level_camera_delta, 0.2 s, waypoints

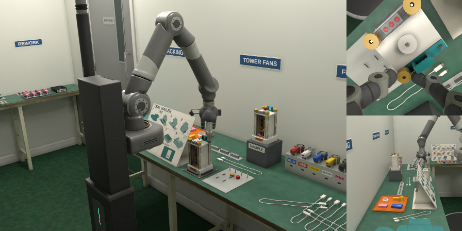R 163 684 1727, 0 100 0, 6 0 100, 21, tips 0 -23 176, 30 123 158, 0 21 178, -30 124 157. Base. Camera 881, -1 31 95, 100 4 0

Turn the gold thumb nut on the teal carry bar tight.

R500500500499555501482t500507498i500498503m500488496r500495504 B499500500
